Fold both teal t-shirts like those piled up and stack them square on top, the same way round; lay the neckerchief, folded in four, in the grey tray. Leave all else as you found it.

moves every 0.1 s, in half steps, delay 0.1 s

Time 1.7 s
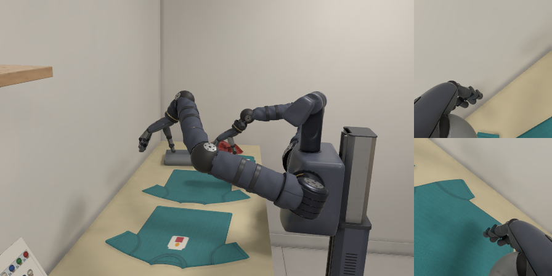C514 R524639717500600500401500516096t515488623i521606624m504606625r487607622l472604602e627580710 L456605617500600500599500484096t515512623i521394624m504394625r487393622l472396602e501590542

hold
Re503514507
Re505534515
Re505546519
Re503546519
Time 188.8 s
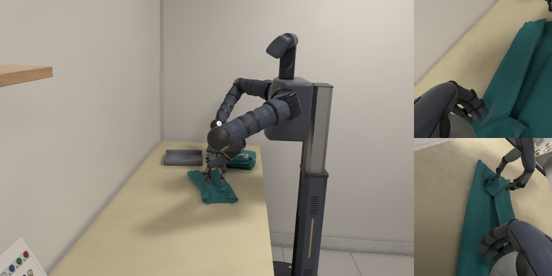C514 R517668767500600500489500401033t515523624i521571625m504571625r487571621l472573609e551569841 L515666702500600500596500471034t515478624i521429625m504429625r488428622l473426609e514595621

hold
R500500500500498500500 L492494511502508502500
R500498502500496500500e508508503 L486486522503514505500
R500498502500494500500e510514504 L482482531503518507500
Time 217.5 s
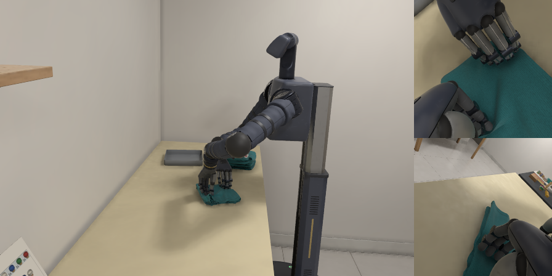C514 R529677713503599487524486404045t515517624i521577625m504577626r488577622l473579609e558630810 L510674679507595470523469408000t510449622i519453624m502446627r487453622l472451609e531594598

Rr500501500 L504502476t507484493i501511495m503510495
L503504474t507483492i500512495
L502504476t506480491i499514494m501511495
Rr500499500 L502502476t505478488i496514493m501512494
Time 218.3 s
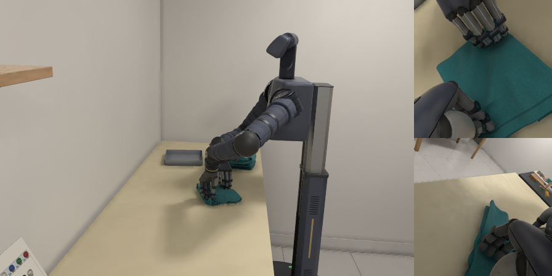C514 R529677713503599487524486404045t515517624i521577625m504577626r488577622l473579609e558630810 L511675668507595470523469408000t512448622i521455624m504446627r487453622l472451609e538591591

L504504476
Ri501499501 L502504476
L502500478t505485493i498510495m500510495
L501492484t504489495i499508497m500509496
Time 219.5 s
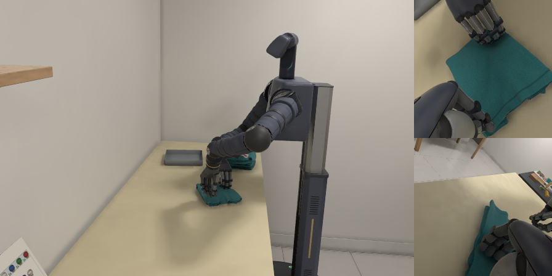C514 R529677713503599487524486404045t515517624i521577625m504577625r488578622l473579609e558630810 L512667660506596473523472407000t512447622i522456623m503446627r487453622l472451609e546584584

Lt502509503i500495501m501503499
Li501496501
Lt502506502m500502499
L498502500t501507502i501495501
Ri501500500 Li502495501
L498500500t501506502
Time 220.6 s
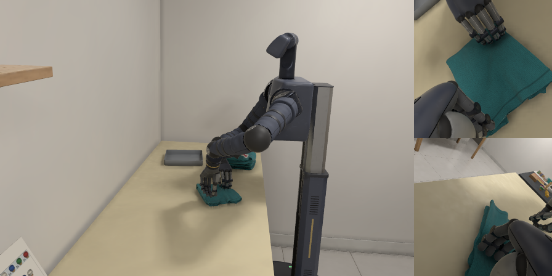C514 R529677713503599487524486404045t515517624i522577625m504577625r488577622l473579609e558630810 L512667660507596473523472407000t511452622i522454624m503446627r487449622l472447609e546585584

Ri499500500 L496494510502500500500t500510503i503491503m499497501r500496500l499496500
Rt499500500r500501500 L490486523504500501500t499522503i503480503m499485502r500489500l498486501
Rm499500500 L486482532504500501500t499529502i503474502m498476502r500480500l499480501e478498512
Ri500500501 L483482538506500501500t501523500i499478500m500480499r500478500l501483500e473498516
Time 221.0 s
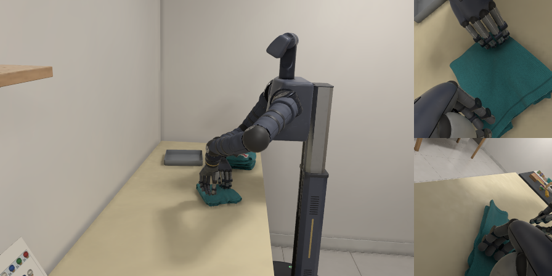C514 R529677713503599487524486404045t515517624i521577625m505577625r488577622l473579609e558630810 L511665663506597475524474406012t511466625i526441627m501437628r487442622l471438610e545585585

L482480544506500501500i499487499m502490497r501485500l501490499
L482482548506500501500t502505499i498494498m502497497l501493499
L479484549508500501500i498498499l501495499
L479490551508500501500t501500500i498499499m501500500
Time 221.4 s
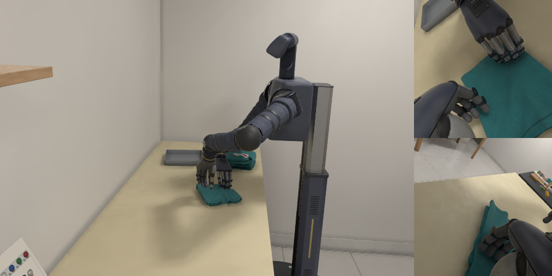C514 R529677713503599487524486404045t515517624i521576626m504577625r488578622l473579609e558630810 L507661673505598479524478405045t512483624i524423626m503423626r488423622l472423610e538585589

L478494555506500501500t501500500i498500500m501500500
Ri500501499r500499500 L476498557506500503500
L478502555506500503500t501500500i499500500
L479508553504500501500
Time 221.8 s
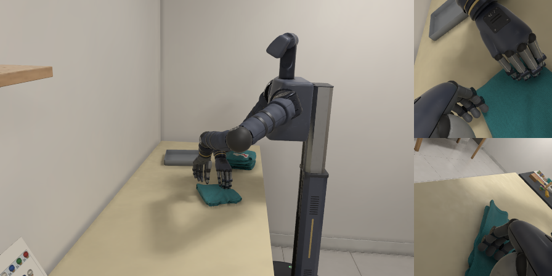C514 R529677713503599487524486404045t515517624i521577625m504577625r488577622l473579609e558630810 L502660685504599483524483404046t513483624i522423626m504423626r488423622l473421609e531588596

L479510553504500501500t501500501i499501500m500501500
L479514551504500501500
L482516548504500501500
Ri501500500 L484516544504500501500e477514537
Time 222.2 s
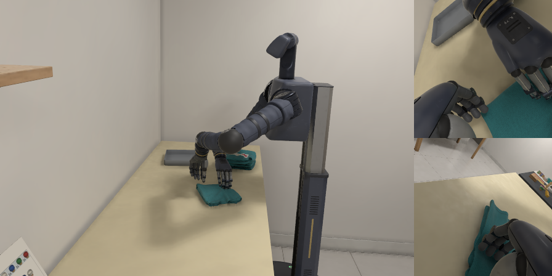C514 R529677713503599487524486404045t515517624i521577625m504577625r488577622l473579609e558630810 L498662697504599486524485404045t514484625i521424626m504423626r488423622l473421609e524593605

L486516536e480510531
Rt500500501m501499501 L487516530502500502500e485510528
L492512521
Rr499500500
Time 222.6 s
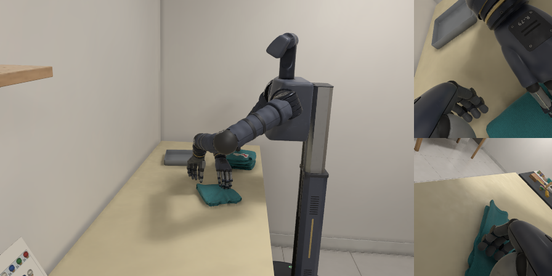C514 R528677713503599487524486404045t515517625i522577625m504577626r488577622l473579609e558630810 L495666704503599487524487404045t514483625i521424626m504423626r488423622l473421609e520596612

Ri500500501r500501500
Rt499500500i499500501
hold
Rm499500499
hold
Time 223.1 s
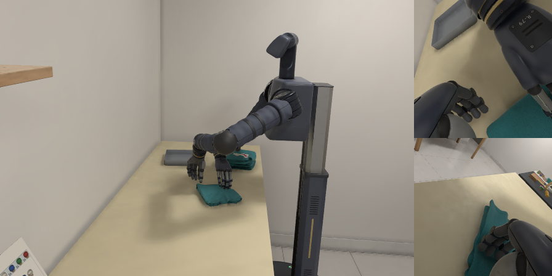C514 R528677713503599487524486404044t515517625i521577626m504577626r488578622l473579609e558630810 L495666705503599488524487404045t514483625i521424626m504423626r488423622l473421609e519596613

Rt499500499 L500506498
L500514498
Ri500500499 L501520496500498500500
Rr500499500 L501522496
L503524496500498500500
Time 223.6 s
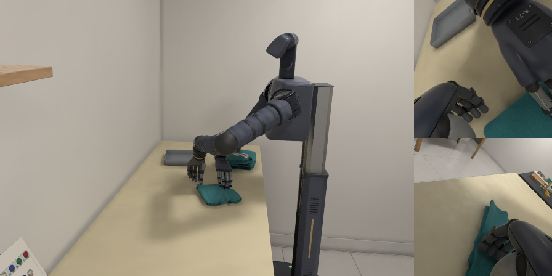C514 R529677713503599487524486404045t515517624i521576626m504577625r488578622l473579609e558630810 L495668704503599488525487404045t514483625i521424626m504423626r488423622l473421609e520597613

Rt500500501 L503526496
L503526496500498500500
Rm500499501 L503524496500496500500
L503522496
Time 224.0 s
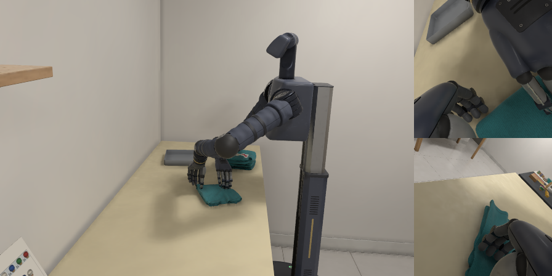C514 R529677713503599487524486404045t515517624i521577625m504577625r488577622l473579609e558630810 L496674704503599488526487404045t514483625i521424626m504423626r488423622l473421609e521600613

Ri501500500 L501518496
L500512498
Ri501500501
Ri500500501m501500500 Lt501500499i500499500m500499499
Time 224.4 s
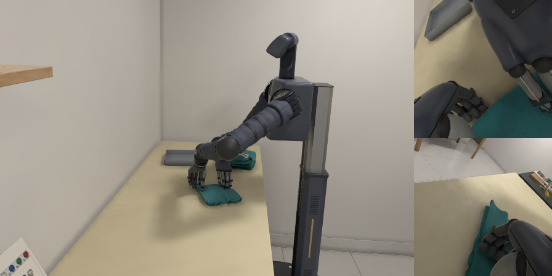C514 R529677713503599487524486404045t515517624i521577625m504576626r488577622l473579609e558630810 L496677703503599488527488405044t514483625i521424625m504424626r488423622l473421609e522602613

hold
Rt500502500i500497500m500496500r500498500l500498500 Lt501496500i500502500m500503500r500503500l500503500
R500510500498500498500t500505500i500494500m500494500r500495500l500496500 L501506496t500495500i500505500m500504500r500506500l500506500
R500510498496500497500i500494500l500495500 L501506494m500504500
R502510498494500497500i500493500m500494500r500495500l500495500 L501506494498500498500t500495500i500505500m500505500r500506500l500505500
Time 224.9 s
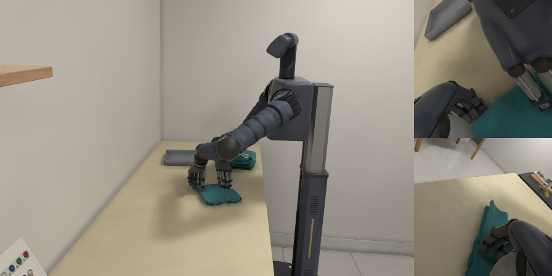C514 R528677713503599486524486404041t515517625i521573626m504573626r488574622l473576609e558630810 L496677703503599488527488405040t515481624i521427625m504426625r488427622l472425609e522602613

R503510496t500505500i500493500m500494500r500495500l500495500 L501506494496500497500i500505500m500505500r500506500l500505500
R501510496496500499500t500505500i500493500m500494500r500495500l500495500 L501506492t501496500i500505500m500505500r500506500l500505500
R501510496t500505500i500492499m500494499r500495500l500495500 L501506492t501495500i500505500m500505500r500506500l500505500
R503510496t500506500i500492499m500494499r500495500l500495500 L501506492t500495500i500505500m500505500r500506500l500505500
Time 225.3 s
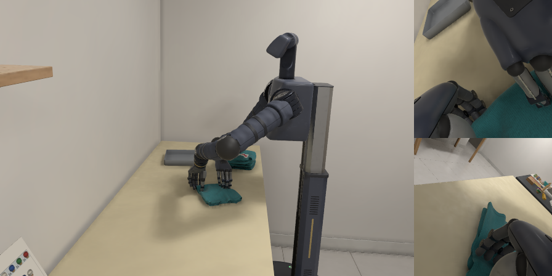C514 R529676712504598483524483404032t515520625i521566626m504568626r488568622l473570609e559630809 L497677702504599487527486405031t515478624i521432625m504432625r488434622l472431609e522601613

R503510494t500506500i500492500m500494500r500495500l500495500 L501506492t500495500i500505500m500505500r500506500l500505500
R503510494t500506500m500495500r500495500l500495500 L501506492t500495500i500506500m500505500r500506500l500505500
R503510496t500507500i499493500m500495500r500495500l500495500 L501506492t500494500i500506500m500505500r500506500l500505500
R503510496t500507500i500492499m500495500r500495500l500495500 L503506492t500494500i500507500m500505500r500506499l500505500
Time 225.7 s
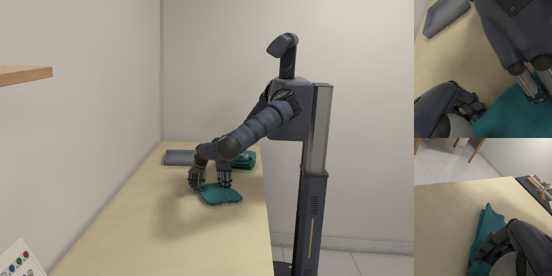C514 R529676711504598483524482404020t515524625i521558626m504561625r488562622l473564609e559631809 L497677701504599486527486405021t515474625i521438626m504438625r488442622l472437609e523601612

R503510496t500508500i500492499m500495500r500495500l500495500 L503506492t500494500i500507500m500505500r500506499l500505500
R503510496t501509499i500493499m500495500r500495500l500495500 L501508492t500493500i500508499m500506500r500505500l500505500
R503512496t501505499i499497499m500495500r500495500l500495500 L500508490t501492500i500509499m500506500r500504500l500505500
Rm500494500r500494500l500495500 Lt501497499m500507499r500505500l500505500
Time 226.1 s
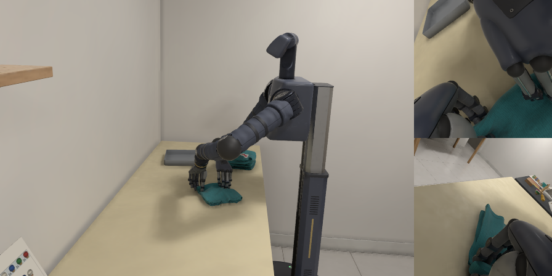C514 R529676709504598482524482405012t514527626i521553626m504557626r488556622l473557609e559631808 L497677700504599487527486405013t514470625i522442627m504443626r488449622l472444609e523601611

Rm500494500r500494500l500495500 Li499505498m500508499l501505500
Rt502516497i500493498m500498499r500493499l500494500 Lm500508499l501505500
Rt503528492i499488495m500496497 Lt501492498i499506498m501504498
Rt505538486i498482492m500493496 L501508496t502480495i499513496m501504497
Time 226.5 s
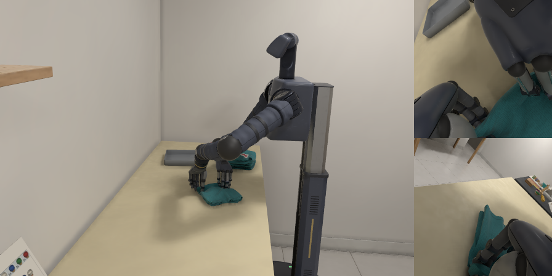C514 R530676709503598482524482405010t513527626i521550626m504554625r487550622l473551610e559632808 L497677700504599487527486405011t515472625i521444626m503448627r488453622l472450609e523601611

Rt505536485r501495498 Lt503470490i499518493m501507495
Lt504465486i498521491m501509494
Rt506536485i497481491m501492496
Rr501495498 Li496519492m501510495
Rm501492496
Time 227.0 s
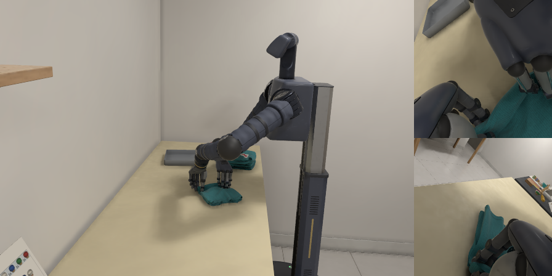C514 R530676709503598482524482405007t513530625i522550626m503553625r487549622l473549609e559632808 L497677700504599486527486405006t515468624i523447626m505447626r488453622l473451609e523601611

Lt504468487i497520491
Rm501492497
R500510502 Li498521491m500511495
R500500502504496499500 L499498496498498500500
R500488500506492499500 L498484498496498499500
R500476498504492499500 L498472498t505468486m500512494
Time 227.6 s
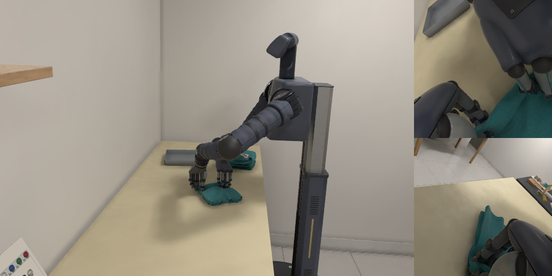C514 R529676709504599484526483405006t513530625i522550626m504552625r487549622l473549609e558631807 L498676699504599485528485405005t514467624i520447626m505446627r488453622l473451609e523601611

R501464496r501495498 L498462498
R500456498 L498456498m500512494
R500454498 L498454498
R496452497r502495498 L496452497e494470491
